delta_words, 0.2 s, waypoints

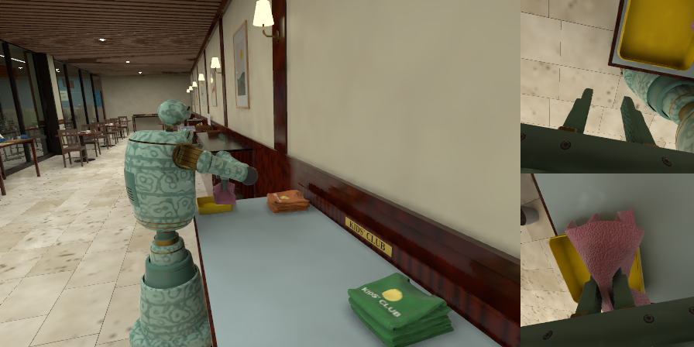R -235 506 1786, -8 94 32, 25 33 -91, 14. L -473 407 1940, 1 100 0, 22 0 -98, 39. Base. Camera 659, -1 23 97, 100 3 0

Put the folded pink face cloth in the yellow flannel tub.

R left 50 down 10 away 50 tipaway 1 close 6 L right 1 down 1 tipaway 0 B500500500
